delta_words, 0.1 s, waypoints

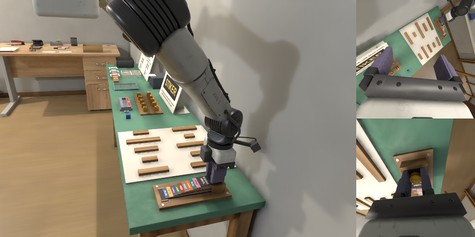R 131 427 550, 0 100 0, 29 0 -96, 24. L -29 94 1048, 45 74 -50, -44 -30 -84, 94. Base. Camera 465, 3 42 91, 100 -6 0

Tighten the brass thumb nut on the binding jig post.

R right 0 cw 28 close 9 L down 1 tipaway 0 B500500500
